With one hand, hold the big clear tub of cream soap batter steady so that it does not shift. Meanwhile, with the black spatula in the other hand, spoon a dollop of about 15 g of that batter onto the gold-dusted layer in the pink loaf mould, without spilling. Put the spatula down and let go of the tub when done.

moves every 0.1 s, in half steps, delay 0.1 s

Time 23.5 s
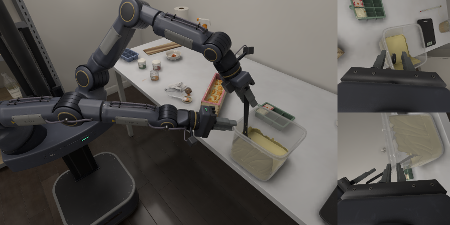C542 R552625371598518497482598502013e416605375 L565611384557581484526464410042e468550437

L496498501500500500460
hold
hold
L498496500500500498472
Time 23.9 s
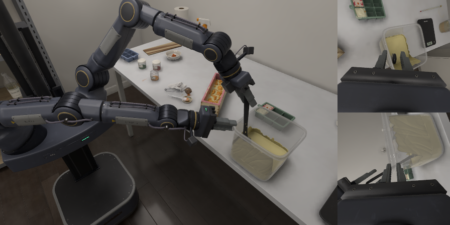C542 R552625371598518497482598502013e416605375 L565611384556581484526464410028e468550437

hold
L496498501500500500500
hold
hold
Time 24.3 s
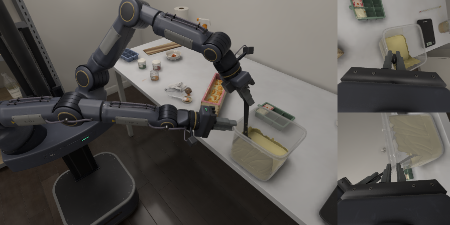C542 R552625371598518497482598502013e416604375 L566611384557581484526464411009e468550437

hold
hold
L520488491511512501500
L545478483519524501500
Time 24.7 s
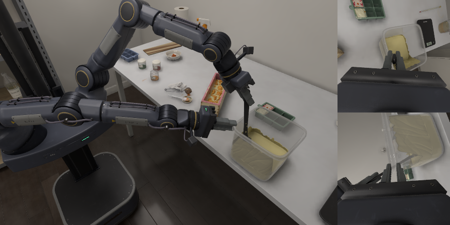C542 R552625371598518497482598502013e416604375 L566611384557581484526464411009e468550437

L556478486518530500500
L551482498512530497500
L548492517501530498500
L545500530493530498500
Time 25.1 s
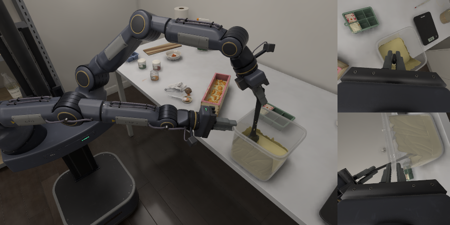C542 R552625371598518497483598502013e416604375 L576608382553583483508475403008e477560431

L540508535487528497500
L530510528481522499500
L516512515478512501500
L502514500476504502500
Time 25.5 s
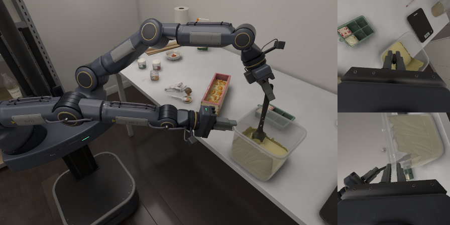C542 R552625371598518497483598502013e416604375 L585609388549580466489467406008e484569437

L495516489474500502500
L495520489474500502500
L495524489474500502500
L493526487474500504500
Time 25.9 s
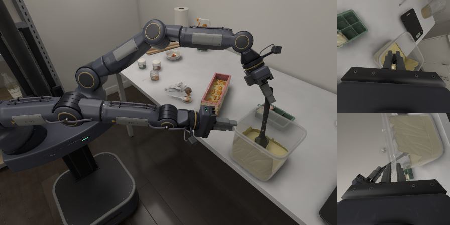C542 R552625371598518497483598502013e416604375 L586613387547574451488450414008e485572444

L493522489474500504500
L496518493474500504500
L498506507474500502500
L499492519472500503500
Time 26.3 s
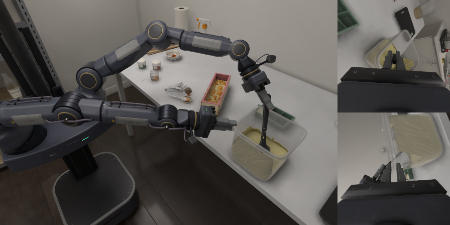C542 R552625371598518497483598502013e416604375 L586619384545564438490435425008e486575451

L501484529474500502500
L501482529474502504500
L501476531474500504500
L500472533476500502500
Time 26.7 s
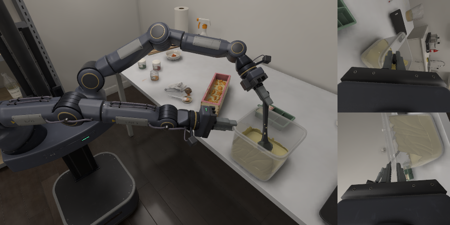C542 R552625371598518497482598502013e416604375 L586617389543553426492421439008e487580459

L499472531476500502500
L501472529476500504500
L501470529478500503500
L501468529480500501500
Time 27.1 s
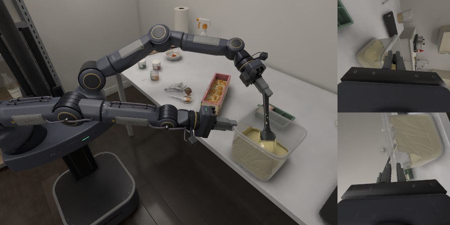C542 R552625371598518497482598502013e416604375 L587612396542540418494412454008e487584465

L501468529480500503500
L501466529482500502500
L499464529482500502500
L498466527482500502500
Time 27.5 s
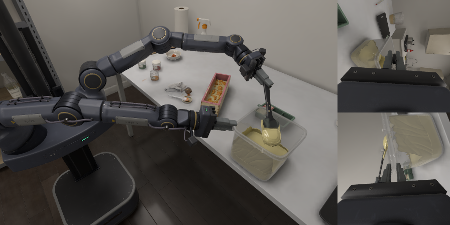C542 R552625371598518497482598502013e416604375 L588605402541529414496406466008e487586469

L498480517
L498490507496500499500
hold
hold
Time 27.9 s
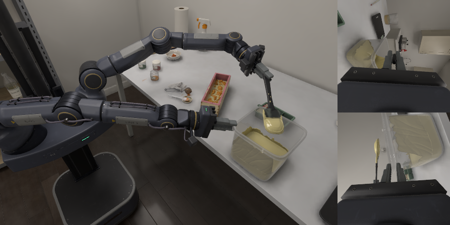C542 R552625371598518497482598502013e416604375 L588601406541522411496404474008e486588470

hold
hold
hold
L496498499498500500500
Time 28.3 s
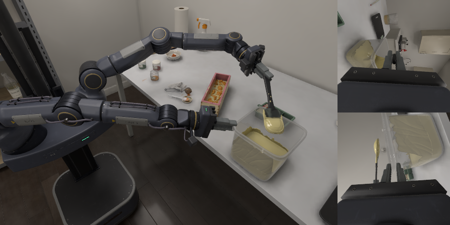C542 R552625371598518497482598502013e416604375 L588601406541522411496404474008e486588470

hold
hold
L496496501
hold
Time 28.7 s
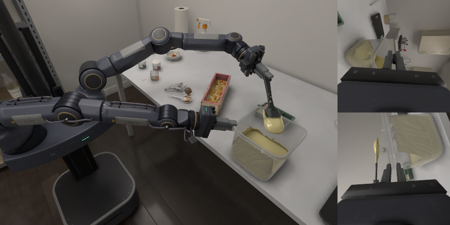C542 R552625371598518497482598502013e416604375 L588601406541522411497403474008e487588470

hold
hold
hold
L475494533500490500500e472482552
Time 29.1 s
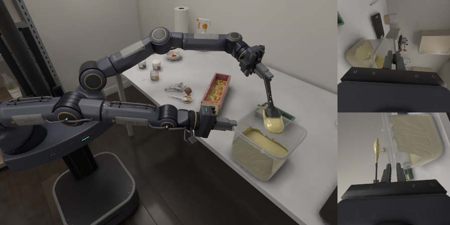C542 R552625371598518497482598502013e416604375 L588601406541522411497403474009e487588470

L453492567502482500500
R492498502 L436488590502476500500
L431490587502476500500
L432492583502476500500
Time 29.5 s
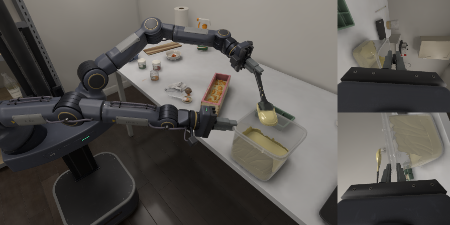C542 R552625371598518497483598502013e416605375 L581600417551523417500404473009e475579486

L431492581502476501500
L435494578502476501500
L436492576502476500500
R494498500 L449494560502482500500
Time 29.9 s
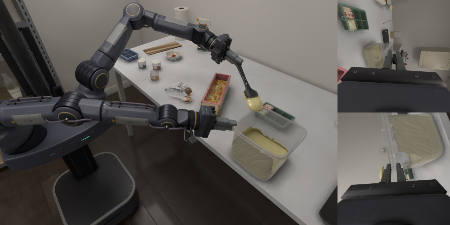C542 R552625371598518497483598502013e416605375 L567599435565525429505404471009e455568498

L471496532500490500500
L483496516500494500500
L485496514500496500500
L487496514500496500500
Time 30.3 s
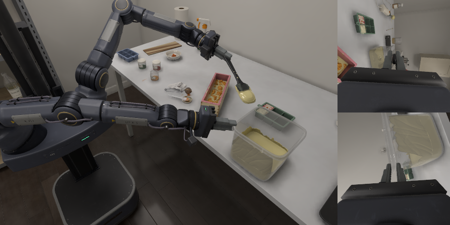C542 R552625371598518497483598502013e416604375 L560599443572526436508405470009e444564502

L487496515498496500500
L485496516500496500500
L484498512500496500500
L480510503499498504500e493462471
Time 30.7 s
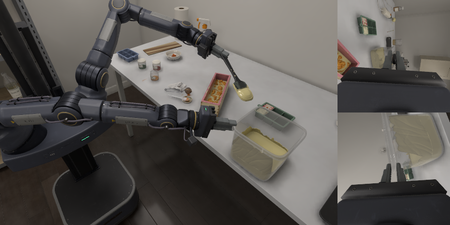C542 R552625371598518497483598502013e416604375 L558599447574527438510405470009e440563502

L481508505499498504500e500424426
L480490526501490498500e495400390
L464480554501480496500
L446482571501474498500
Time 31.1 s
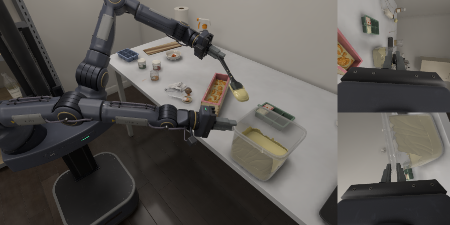C542 R552625371598518497483598502013e416604375 L554600449575528441512405470009e439549489

L436486576502470500500
L436490574502470501500
L433490572502470501500
L433492570502470501500e481482431
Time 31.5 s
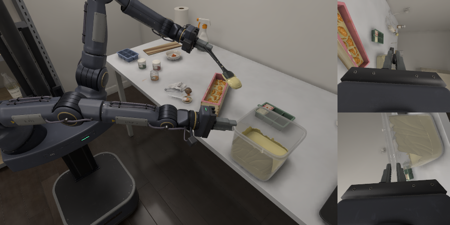C542 R552625371598517497483598502013e416604375 L542597465586529458517406471009e434534460

L434492568500470502500e477486448
L437494563499470502500e474490461
L441498562499470504500e474492469
L450504549496472507500e476494479
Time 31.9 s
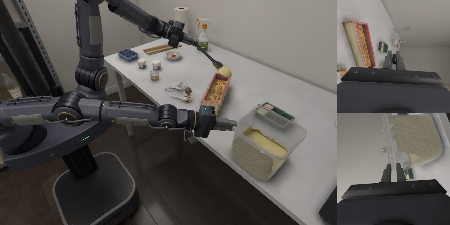C542 R552625371598517497483598502013e416604375 L529595479593531479525407474009e430530447

L462512536488476511500e481496488
L474524521481480515500e485498499
L486534510476482520500e490498511
L492538502472484521500
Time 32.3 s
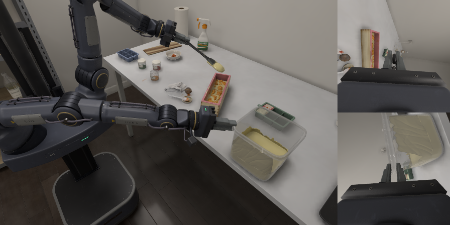C542 R552625371598517497483598502013e416605375 L521598487592537493536408486009e425530443

L493538498470486522500
L493540496472486521500
L493538496472486521500
L491540498470486522500
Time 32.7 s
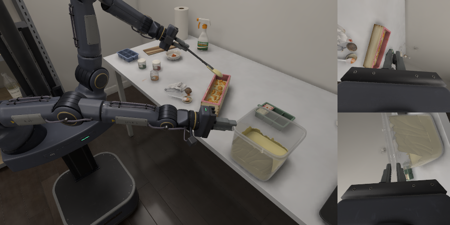C542 R552625371598517497483598502013e416604375 L520607487586551495551415509008e425529446

L491538498470486522500
L491536496470484522500
L493530498472484521500
L494522500472486521500
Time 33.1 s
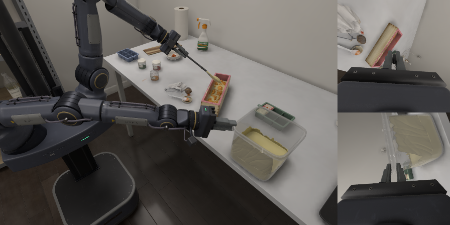C542 R552625371598518497483598502013e416604375 L518616486577563491562429532008e428530449

L496512501470486522500
L496506501470484522500
L499504502470484522500
L499502502470486520500
